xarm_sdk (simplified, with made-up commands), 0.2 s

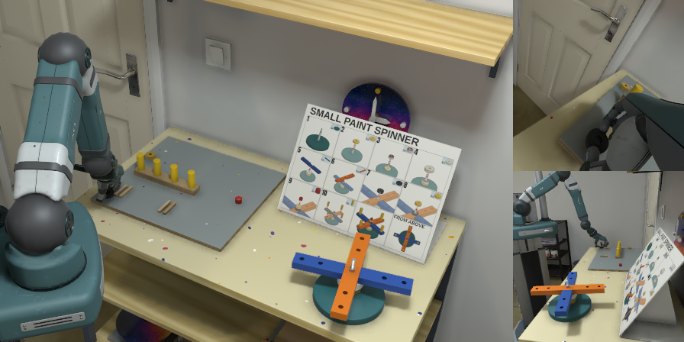R 193 514 25, -19 12 -97, 56 83 -1, 17, tips 17 25 106, 17 69 108, 7 44 67. Camera 171 -995 1135, 23 78 -57, 96 -27 2
arm.set_servo_cartesian([192.7, 514.1, 25.4, -179.6, -13.0, 145.9])
arm.set_gripper_position(150)
arm.move_thumb(17.4, 24.6, 106.3)
arm.move_index(17.0, 68.7, 107.6)
arm.move_middle(6.5, 44.4, 66.6)

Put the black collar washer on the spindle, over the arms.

arm.set_servo_cartesian([198.1, 508.7, 40.1, -179.6, -13.0, 145.1])
arm.set_gripper_position(116)
arm.move_thumb(17.2, 26.3, 105.3)
arm.move_index(17.5, 65.4, 106.3)
arm.move_middle(6.6, 44.5, 66.7)
